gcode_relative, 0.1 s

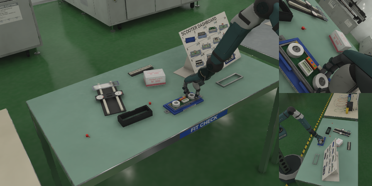R 460 -427 37, -3 -2 -100, 70 -72 -1, 33, tips 15 22 124, 24 69 125, 7 70 125. Base. Camera 656 783 871, 4 -83 -56, -100 -1 -7

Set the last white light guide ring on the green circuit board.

G91 G1 X0.0 Y0.0 Z0.0 A0.0 B0.0 C0.0 S31.4
M100 (thumb) 0.0 -2.0 0.0
M100 (index) 0.8 2.1 -0.1
M100 (middle) 0.1 1.6 0.2
